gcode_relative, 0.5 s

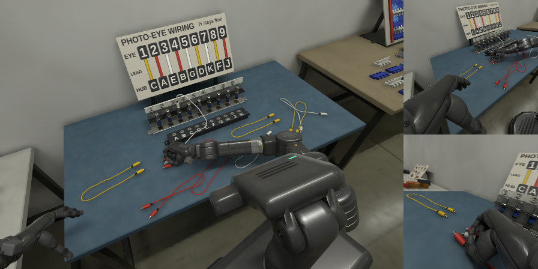R 588 -26 9, 25 52 -82, 91 16 38, 0, tips 18 38 106, 19 50 108, 6 43 74, -10 40 66, -22 39 59. L 430 349 162, -21 -42 -88, -89 45 0, 96, tips 15 12 123, 21 -106 124, 4 -106 125, -13 -107 122, -28 -104 102. Base. Camera 28 141 785, 57 -36 -74, -59 -81 -6

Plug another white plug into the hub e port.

T1 G91 G1 X-0.1 Y0.7 Z-0.2 A0.1 B-0.2 C0.1 S0.0
T1 M100 (thumb) 0.8 5.9 -2.9
T1 M100 (index) 1.1 -4.4 -2.6
T1 M100 (middle) 0.1 0.1 -2.7
T1 M100 (ring) 0.1 1.0 -4.4
T1 M100 (little) 0.2 0.3 -2.1
